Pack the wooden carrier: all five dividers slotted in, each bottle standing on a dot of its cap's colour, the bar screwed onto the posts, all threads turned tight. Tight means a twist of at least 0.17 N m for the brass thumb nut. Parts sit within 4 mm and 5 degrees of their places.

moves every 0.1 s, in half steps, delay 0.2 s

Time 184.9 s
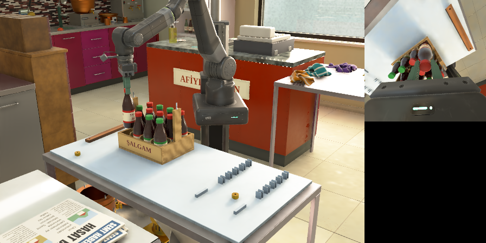C520 R439614659500600500468500595028e507509703

R502532501
R502542501
R502548501
R502550501
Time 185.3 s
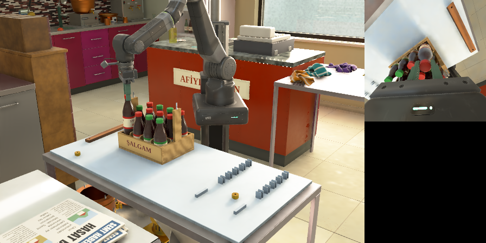C520 R439621659500600501468499595028e505511701

R503548502
R503540502
R502528501
R502520501500500500515
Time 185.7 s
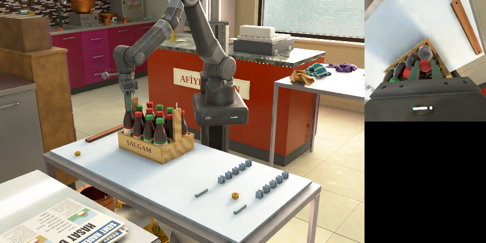C520 R439632659500600501468499595028e501515697

hold
hold
hold
hold
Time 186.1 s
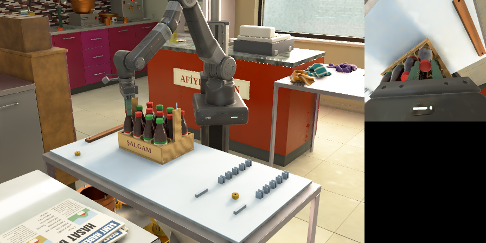C520 R438636659500600501468499595028e499517695

hold
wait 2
R502482501
R500462503
R501436506
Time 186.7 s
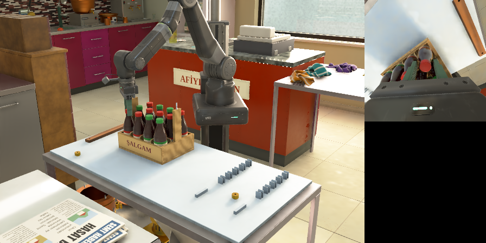C520 R439636659500600501468499595043e499517695

R500422510500498500500
R493426527500492500500
R484442545500486500500
R475462566500480500500
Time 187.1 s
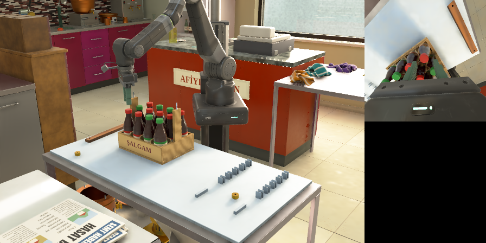C520 R438622661500600501467499594043e503512700

R469484584500474500500
R466508591500472500500
R467530590500474500500
R471552578500478500500
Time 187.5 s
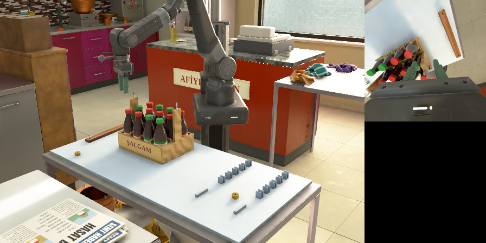C520 R432616676500600500451500587043e504509708

R475568568500480500500
R478576561500480500500
R479578559502482501500
R478580558502482501500
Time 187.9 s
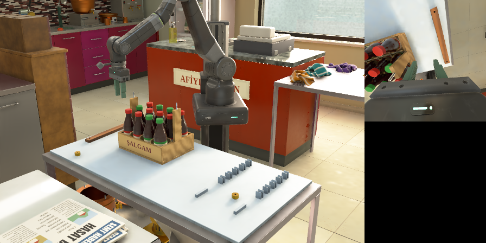C520 R425628693500600500437500578043e496511713

R479580559500482500500
R479580559500482500500
R479578556499484502500
R482578549500486503500
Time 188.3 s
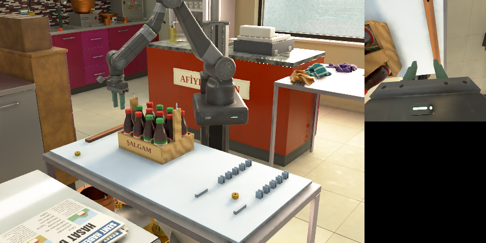C520 R420646706501600500427501568043e484518714

R487576538502488501500
R492562524
R495542514500496500500
R498520506
